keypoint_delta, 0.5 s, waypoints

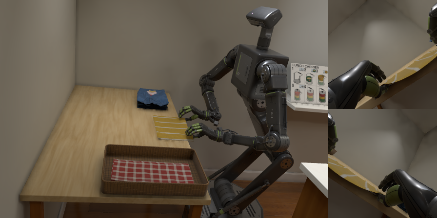R 204 702 1619, -85 50 -16, -49 -86 -10, 12, tips 15 33 125, 21 60 126, 4 60 126, -12 63 121, -28 64 109. L 230 703 1407, -87 50 -4, 50 87 2, 14, tips 15 -32 125, 21 -62 125, 4 -61 125, -13 -60 122, -28 -63 109. Base. Camera 722, 5 38 93, 99 -13 0

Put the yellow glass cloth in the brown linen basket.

R502505500494489498506511501t500509500i500488499m500489500r500492500l501489500 L503505500493488500507513500t500489500i500509500m500509500r500511499l500510500 B500500500
